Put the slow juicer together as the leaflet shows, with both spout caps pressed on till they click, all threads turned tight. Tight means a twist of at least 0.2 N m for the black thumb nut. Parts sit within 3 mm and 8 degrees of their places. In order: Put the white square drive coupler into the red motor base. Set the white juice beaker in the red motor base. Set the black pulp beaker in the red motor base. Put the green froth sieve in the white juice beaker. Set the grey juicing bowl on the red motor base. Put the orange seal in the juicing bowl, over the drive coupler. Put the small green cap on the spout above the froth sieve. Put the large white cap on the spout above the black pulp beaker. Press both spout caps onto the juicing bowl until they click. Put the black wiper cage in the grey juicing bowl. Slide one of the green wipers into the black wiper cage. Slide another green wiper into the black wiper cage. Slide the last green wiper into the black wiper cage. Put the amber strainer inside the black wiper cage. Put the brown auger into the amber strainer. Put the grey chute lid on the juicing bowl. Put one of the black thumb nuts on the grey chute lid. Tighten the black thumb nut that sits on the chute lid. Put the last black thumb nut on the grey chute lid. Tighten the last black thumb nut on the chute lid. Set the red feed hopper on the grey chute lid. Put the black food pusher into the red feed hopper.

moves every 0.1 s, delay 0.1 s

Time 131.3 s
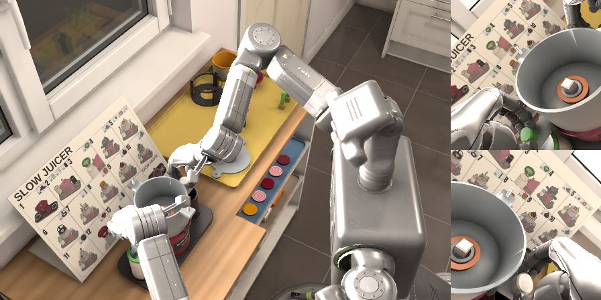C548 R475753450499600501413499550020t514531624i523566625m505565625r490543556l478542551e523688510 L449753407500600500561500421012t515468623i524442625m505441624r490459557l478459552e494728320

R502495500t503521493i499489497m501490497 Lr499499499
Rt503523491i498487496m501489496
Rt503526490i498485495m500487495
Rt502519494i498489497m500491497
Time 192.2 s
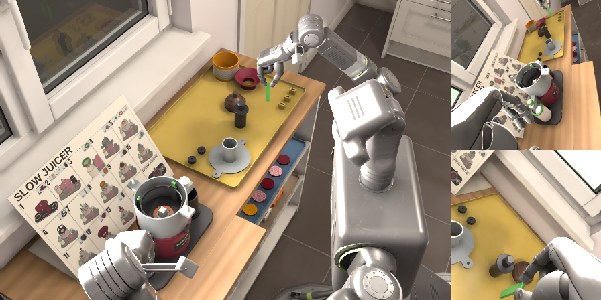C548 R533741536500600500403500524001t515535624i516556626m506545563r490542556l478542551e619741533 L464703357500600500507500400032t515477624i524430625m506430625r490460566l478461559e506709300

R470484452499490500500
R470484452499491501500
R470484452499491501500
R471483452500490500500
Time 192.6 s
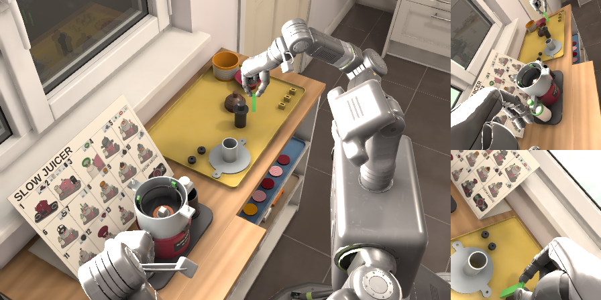C548 R521735517500600500401500511001t515535624i516556626m506545563r490542556l478542551e607730540 L464703357500600500507500400032t515477624i524430625m506430625r490460566l478461559e506709300

R471483452500490500500
R471483452500490501500
R471483453499491501500
R471483453499491500500e456460497
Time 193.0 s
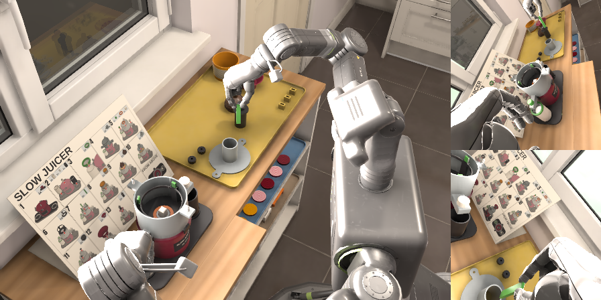C548 R508728497500600500400500497001t515535624i516556626m506545563r490542556l478542551e590714544 L464703357500600500507500400032t515477624i524430625m506430625r490460566l478461559e506709300

R471483453499490500500e456459492
R471482452500490501500e456461488
R472484452500490501500e455467484
R472484452500490501500e456467479
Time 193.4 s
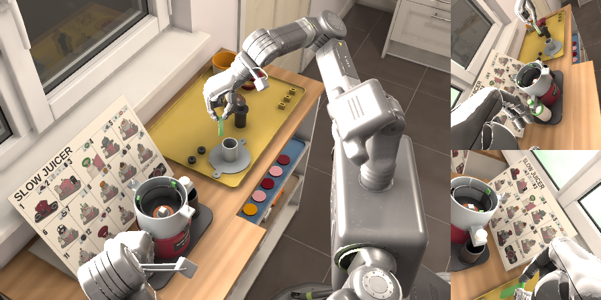C548 R496722478500600500401500483001t515535624i516556626m506545563r490542556l478542551e571698541 L464703356500600500507500400032t515477624i524430625m506430625r490460566l478461559e506708300

R472483453499491501500
R472483453499490500500
R472486452499488500500
R473488452500487501500
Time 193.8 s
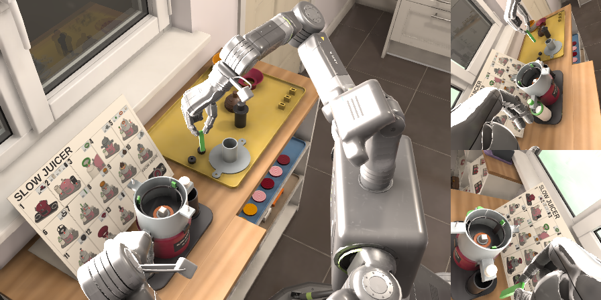C548 R484715459501600500405501470001t515535624i516556626m506545563r490542556l478542551e553686532 L464703356500600500507500400032t515477624i524430625m506430625r490460566l478461559e506708300

R476494451500488501500e463486468
R479499451499491501500e467488468
R481508450499493501500e467492466
R483514451499496501500e468495465
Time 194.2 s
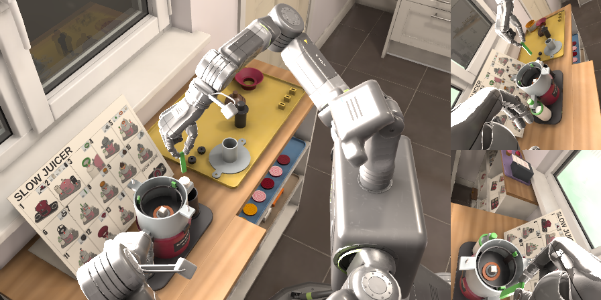C548 R474714438501600500411501455001t515535624i516556626m506545563r490542556l478542551e537680518 L464703356500600500507500400032t515477624i524430625m506430625r490460566l478461559e506709300

R487521454500497501500
R491522459500497501500
R496521469500497500500
R499515480499498500500
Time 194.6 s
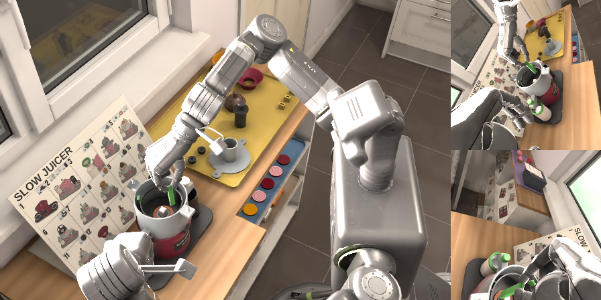C548 R468722420501600500413501451001t515535624i516556626m506545563r490542556l478542551e525679505 L464703356500600501507501400032t515477624i524430625m506430625r490460566l478461559e506708300

R500507491
hold
hold
hold
